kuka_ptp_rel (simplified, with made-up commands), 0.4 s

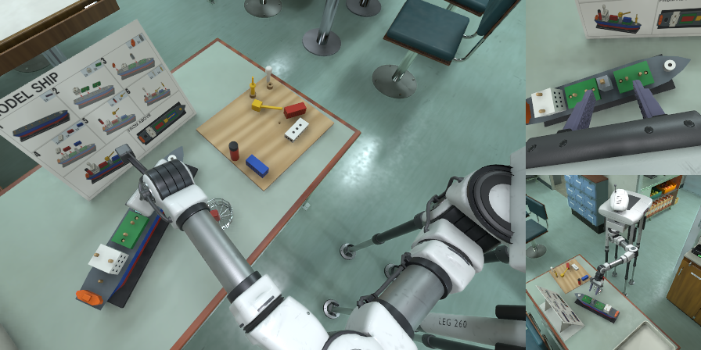R joints -66 102 91 94 95 57 -29, 879 158 1043, 58 -4 -81, -7 -100 0, 58. Torso joints 673. Base. Camera 556 268 1625, 13 -40 -91, -92 -38 3

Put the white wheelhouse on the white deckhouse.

PTP_REL {A1 -4.42, A2 -1.61, A3 -5.09, A4 9.47, A5 -5.98, A6 -1.13, A7 12.15}
